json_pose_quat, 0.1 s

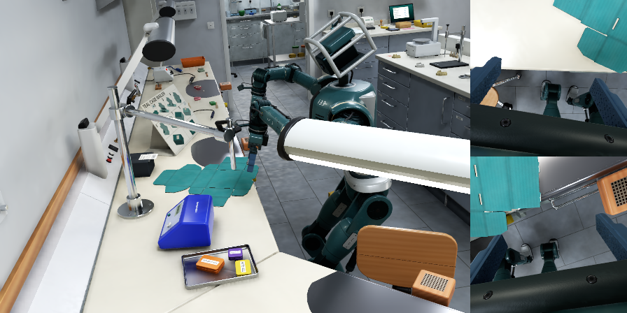R 405 -241 1059, 27 1 -96, 0 -100 -1, 110. L 403 241 1053, 25 1 -97, -1 -100 -2, 110. Base. Camera 328 1745 1715, 8 -92 -39, -100 -5 -8
{"right": {"position": [0.405, -0.241, 1.059], "rotation": [0.004, -0.991, -0.002, -0.135], "gripper": 0.110}, "left": {"position": [0.403, 0.241, 1.053], "rotation": [0.007, -0.992, 0.005, -0.124], "gripper": 0.110}, "base": [0.000, 0.000, 0.000]}

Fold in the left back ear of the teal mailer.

{"left": {"position": [0.404, 0.241, 1.053]}, "base": [0.004, 0.009, -0.009]}
